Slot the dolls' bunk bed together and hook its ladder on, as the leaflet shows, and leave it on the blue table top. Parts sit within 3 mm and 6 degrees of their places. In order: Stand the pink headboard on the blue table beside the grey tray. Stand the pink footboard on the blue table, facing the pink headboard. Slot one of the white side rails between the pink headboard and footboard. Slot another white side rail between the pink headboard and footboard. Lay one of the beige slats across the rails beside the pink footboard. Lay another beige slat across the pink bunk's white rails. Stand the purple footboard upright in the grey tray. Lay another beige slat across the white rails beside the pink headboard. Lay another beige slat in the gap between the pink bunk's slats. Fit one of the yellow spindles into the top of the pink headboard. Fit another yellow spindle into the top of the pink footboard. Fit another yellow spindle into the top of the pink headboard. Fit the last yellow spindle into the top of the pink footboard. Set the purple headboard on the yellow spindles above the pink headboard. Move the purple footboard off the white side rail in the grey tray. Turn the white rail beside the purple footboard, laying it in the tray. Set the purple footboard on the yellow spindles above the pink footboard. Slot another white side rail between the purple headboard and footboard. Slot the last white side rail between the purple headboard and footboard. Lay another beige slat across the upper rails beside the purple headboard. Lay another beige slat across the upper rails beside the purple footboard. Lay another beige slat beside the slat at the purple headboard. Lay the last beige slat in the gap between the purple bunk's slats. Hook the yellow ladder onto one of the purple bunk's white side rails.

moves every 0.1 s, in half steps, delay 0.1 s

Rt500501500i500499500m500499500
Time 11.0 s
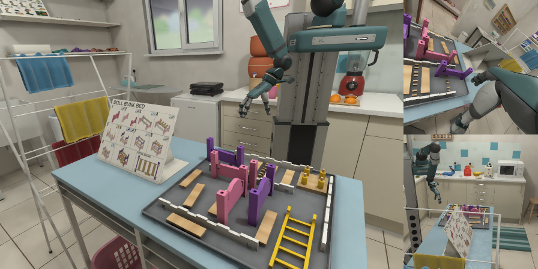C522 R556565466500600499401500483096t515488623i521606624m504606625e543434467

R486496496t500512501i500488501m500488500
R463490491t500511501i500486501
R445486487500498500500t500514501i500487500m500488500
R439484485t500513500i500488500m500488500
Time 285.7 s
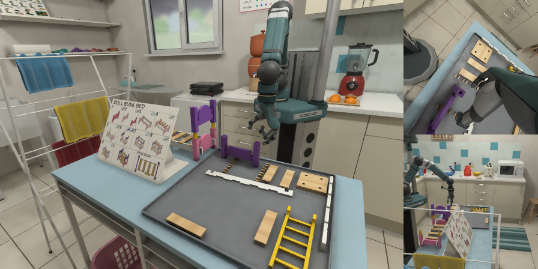C522 R550577434457582539551557436040t515508619i515583617m506543574e584467497

R485500478484530502500t500507495i500499500
R485498478484532502500t500510498i501492498m500500498
R483500478484530502500t500502499i500501500m500501500
R483502478484530502500t500507497i501492495m500500499
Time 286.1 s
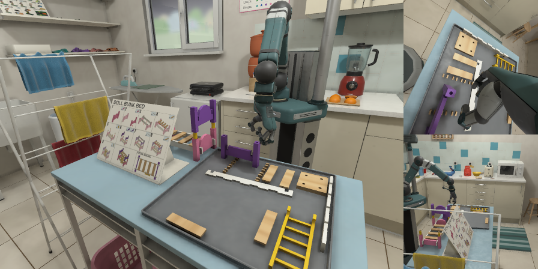C522 R548577430464585539535551421026t516518610i516576611m506543574e583467497

R485504478485530500500t500498498i500502499m500500501
R484506480483530499500i500501499
R484508480483530499500
R484510480483530499500
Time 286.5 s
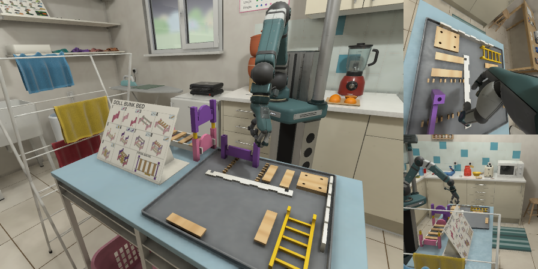C522 R544578425473589536515541410023t516520607i517574608m506543574e582468496

R485512478481530498500
R485516478482528497500
R484522480482528497500
R484526480480528496500
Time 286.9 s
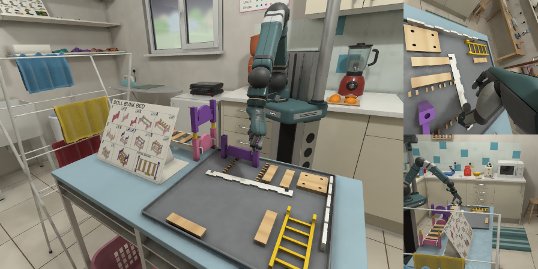C522 R541582419483595528492527404025t516519607i516575608m506543574e579470494

R484532480480528496500
R484540480480528496500
R484550480481528494500
R486560481479526493500
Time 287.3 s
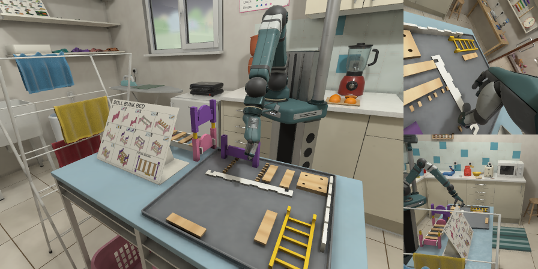C522 R538589415491598518474515405025t516519607i516575608m506543574e577473491

R486564481480524496500
R487560484483522495500
R491546490486516496500
R494530493490510498500
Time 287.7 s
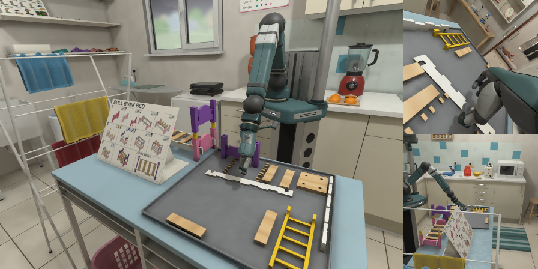C522 R535602410498600505457504410025t516519607i516575608m506543574e572480484

R497516497494506499500
hold
hold
hold
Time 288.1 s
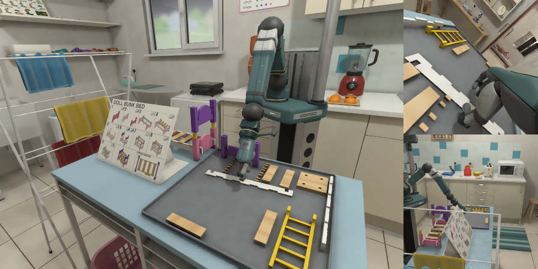C522 R535607409499600500452500412025t516519607i516575608m506543574e571483482

R500514504501502498500
R501528507499504497500
R500532504
R499530502
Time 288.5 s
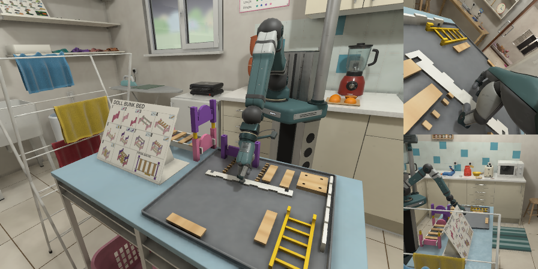C522 R535610410500600500451500413025t516519607i516575608m506543574e570484481

R500522500
R500514500
R500506500
hold
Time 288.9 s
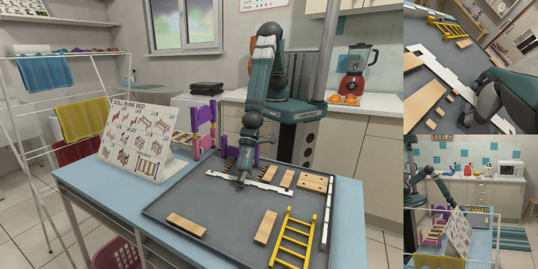C522 R535615410500600500451500413025t516519607i516575608m506543574e569488478

hold
Rt501505500i501495500
hold
Ri500495500
Ri500495500
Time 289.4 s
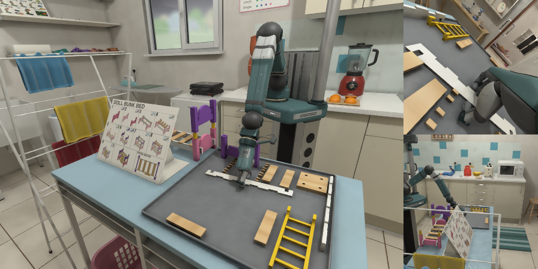C522 R535615410500600500451500413019t517523607i517571608m506543574e569488478

Ri500495500
Rt500502500i501495500
Ri500500499
Rt500501499i501498499
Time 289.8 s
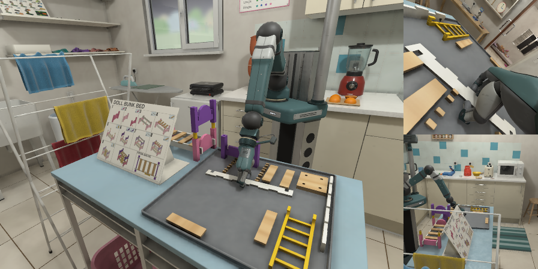C522 R535615410500600500451500413016t517524607i517567608m506543574e569488478

Rt500502498i500497498m500500497
hold
Rt500503499i500496499m500500497
Rm500500497
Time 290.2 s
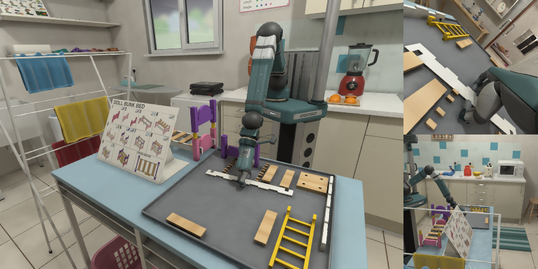C522 R535615410500600500451500413015t517525606i517566607m506543571e569488478

Rm500500497
R500498500m500500497
R500492500m501500497
R498486499
R498480499i501495498m500501498
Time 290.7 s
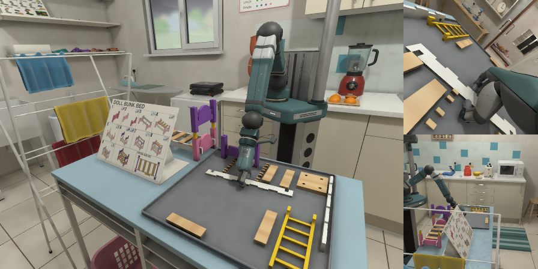C522 R535614410500600500451500413014t517526606i517567608m506544567e569487479

R499476497
R499474497
R497474497
R497474497
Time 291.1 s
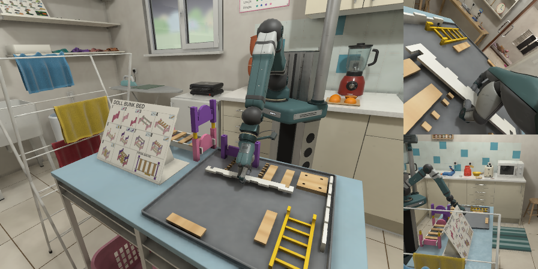C522 R535609409500600500451500413015t517526607i517567608m506544565e570485481

R497476497
R498486499
hold
R500500500
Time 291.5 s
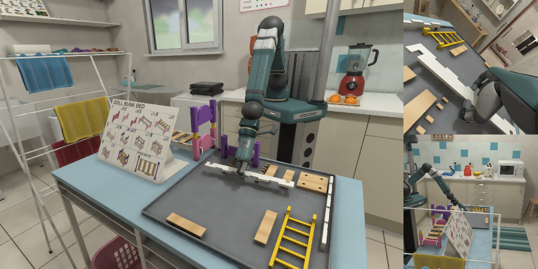C522 R534605409500600499451500413015t517526607i517567608m506544565e571482483

hold
R501496503
R504486517
R506472533500502500500
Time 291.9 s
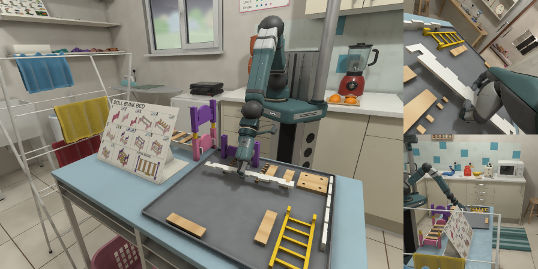C522 R534604409500600500451500413015t517526607i517567608m506544565e571482483

R506456546500504500500
R509446556503504499500
R512442564503504499500
R514442569503504499500
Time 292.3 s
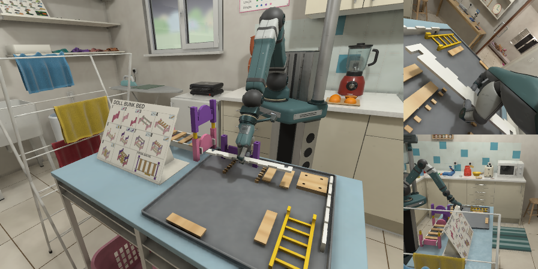C522 R536594420500600500448500414015t517526607i517567608m506544565e574473491

R513446573503506499500
R512452575503506499500
R513470573503506499500
R511486566503506499500
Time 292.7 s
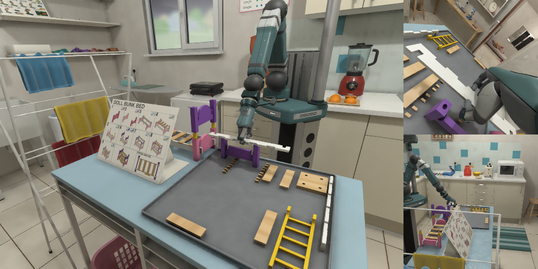C522 R539583436500600501445501417015t517526607i517567608m506544565e582463507

R507498551503506499500
R503502534
R501504518500502500500
hold
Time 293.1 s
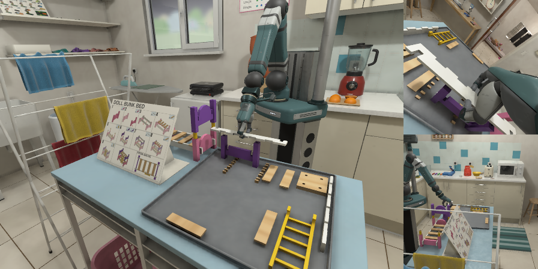C522 R541583446501600501442502418015t517526607i517567608m506544565e585460514

hold
hold
R499510502
R499520502501500498500
R500520500
